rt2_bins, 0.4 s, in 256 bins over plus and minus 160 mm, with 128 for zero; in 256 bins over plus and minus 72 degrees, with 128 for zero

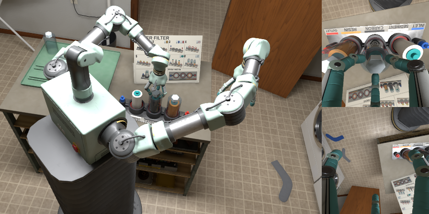R 599 -286 435, 0 0 -100, 0 100 0, 142, tips 0 -82 147, 71 41 147, -71 41 147. L 482 80 188, -1 0 -100, -88 48 1, 48, tips 0 32 147, 28 -16 147, -28 -16 146. Base. Camera -267 -609 1321, 48 41 -78, 73 -68 9

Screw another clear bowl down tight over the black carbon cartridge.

0 128 128 128 128 128 128 0 128 128 128 128 128 128 128 128 128 128 128 128 128 128 200 169 128 128 128 128 128 128 128 128 128 128 128 128
